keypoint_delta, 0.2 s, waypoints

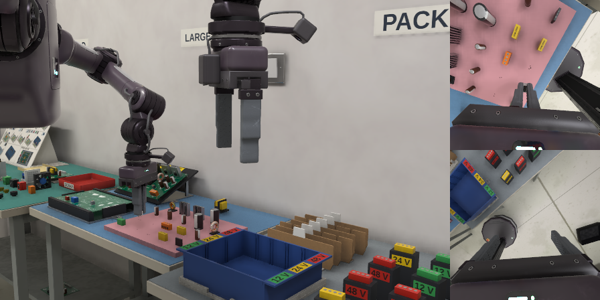R 14 88 595, 0 100 0, 24 0 -97, 110. L -223 349 1198, 0 100 0, -41 0 -91, 7. Base. Camera 409, 0 16 99, 100 0 0

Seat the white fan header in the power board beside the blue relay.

R500500500501500499501500499 L470500521509500503491500493 B500500500
